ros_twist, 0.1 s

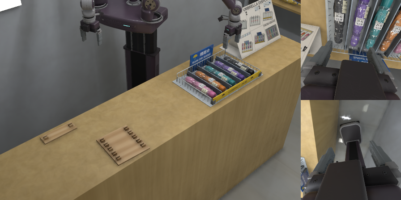R 347 -39 1209, 0 0 -100, 0 -100 0, 94. L -91 635 1140, -1 0 -100, 92 -39 -1, 94. Base. Camera 1819 1100 2277, -68 -36 -63, -46 89 -1

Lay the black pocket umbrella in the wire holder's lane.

right_twist: {linear: {x: 0.000, y: 0.000, z: 0.000}, angular: {x: 0.00, y: 0.00, z: 0.00}}
right_gripper: {position: 0.094}
left_twist: {linear: {x: 0.130, y: -0.137, z: 0.051}, angular: {x: 0.00, y: 0.00, z: 0.00}}
left_gripper: {position: 0.094}
cmd_vel: {linear: {x: 0.000, y: 0.000}, angular: {z: 0.00}}
